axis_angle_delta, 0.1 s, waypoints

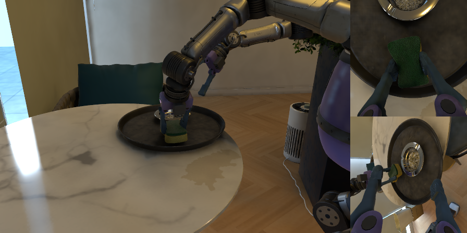R 563 192 870, 14 78 -61, -11 -60 -79, 100. L 485 407 794, 28 -19 -94, -57 -82 0, 41. Camera -67 1045 1175, 60 -70 -38, -76 -65 -1

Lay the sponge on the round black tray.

right position: 0.0 0.1 0.1; rotation: -0.85 0.22 -0.49 0.4; gripper: 10.0
left position: 0.0 0.0 -1.2; rotation: 0.09 -0.29 0.95 0.5; gripper: 4.0
